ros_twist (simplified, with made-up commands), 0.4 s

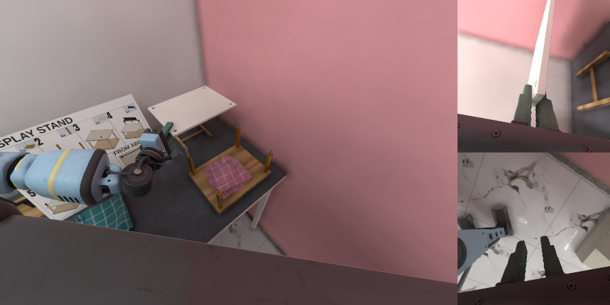R 65 -316 502, 0 -1 -100, -1 -100 1, 22. L 530 263 1023, 100 -1 -3, -3 -3 -100, 8. Base. Head 8 50. Camera 145 11 1388, 64 9 -77, 14 -99 0

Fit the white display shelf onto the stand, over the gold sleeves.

right_twist: {linear: {x: 0.000, y: 0.000, z: 0.000}, angular: {x: 0.00, y: 0.00, z: 0.00}}
right_gripper: {position: 0.022}
left_twist: {linear: {x: -0.168, y: -0.125, z: -0.012}, angular: {x: 0.00, y: 0.00, z: 0.00}}
left_gripper: {position: 0.000}
cmd_vel: {linear: {x: 0.000, y: 0.000}, angular: {z: 0.000}}
head: {pan: 0.00, tilt: 0.00}
